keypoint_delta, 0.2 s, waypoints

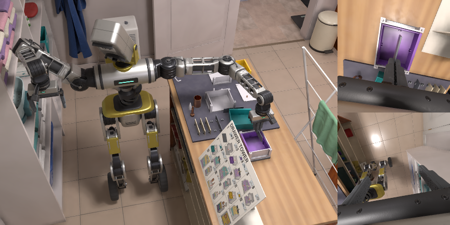R -506 1090 1063, 0 100 0, -98 0 -20, 110. L 442 1405 1203, 1 100 -6, -98 0 -21, 2. Base. Camera 1547, -1 73 69, 100 1 0

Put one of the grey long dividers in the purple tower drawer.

R500500500 L495531487507499500499499498
